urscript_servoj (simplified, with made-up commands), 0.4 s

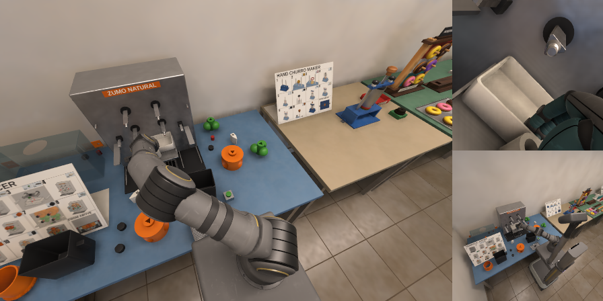R joints -58 54 -42 80 8 23 37, 594 247 160, 8 -6 -100, 99 -7 8, 25, tips 13 20 104, 17 56 105, 3 58 105. Torso joints 576. Base. Camera 12 133 783, 60 -23 -77, -36 -93 0
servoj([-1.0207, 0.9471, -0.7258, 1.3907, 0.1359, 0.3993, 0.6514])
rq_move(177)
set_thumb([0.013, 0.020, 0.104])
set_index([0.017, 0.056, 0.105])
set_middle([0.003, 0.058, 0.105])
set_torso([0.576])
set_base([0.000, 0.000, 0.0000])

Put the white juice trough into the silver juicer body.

servoj([-0.9735, 0.9278, -0.6723, 1.4207, 0.1628, 0.3350, 0.6275])
rq_move(224)
set_thumb([0.015, 0.041, 0.098])
set_index([0.017, 0.042, 0.101])
set_middle([0.003, 0.051, 0.102])
